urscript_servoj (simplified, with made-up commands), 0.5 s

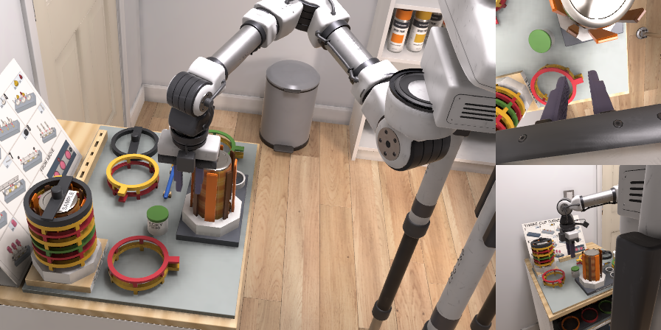R joints 58 108 -91 122 -76 82 153, 645 17 200, 0 -4 -100, -100 1 0, 27. Torso joints 668. Base. Camera 512 894 1005, 2 -77 -64, -99 -9 8
servoj([1.0164, 1.8832, -1.5877, 2.1340, -1.3329, 1.4319, 2.6725])
rq_move(192)
set_torso([0.668])
set_base([0.000, 0.000, 0.0000])

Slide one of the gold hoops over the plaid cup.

servoj([0.9154, 1.8316, -1.7323, 1.8066, -1.4395, 1.4648, 2.4771])
